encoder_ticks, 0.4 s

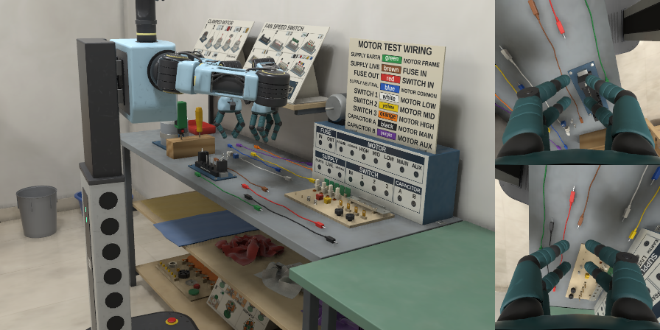R joints 82 43 -84 119 83 -92 52, 408 -116 997, 5 1 -100, 92 39 5, 20, tips 19 -18 131, 19 18 131, -19 18 131, -19 -18 131. L joints 78 34 -85 122 81 -94 73, 351 65 973, -1 0 -100, -97 25 1, 20, tips 19 18 131, 19 -18 131, -19 -18 131, -19 18 131. Torso joints 740. Base. Camera -387 -1833 1437, 38 88 -27, 92 -39 1
2986,2538,1094,3396,2990,997,2638,20,19,-18,131,19,18,131,-19,18,131,-19,-18,131,2938,2436,1077,3438,2971,981,2878,20,19,18,131,19,-18,131,-19,-18,131,-19,18,131,740,0,0,2048

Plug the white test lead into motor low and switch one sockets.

2941,2282,1037,3090,2855,1101,2725,21,19,-18,131,19,18,131,-19,18,131,-19,-18,131,2926,2442,1065,3420,2945,999,2855,19,19,18,131,19,-18,131,-19,-18,131,-19,18,131,740,0,0,2048
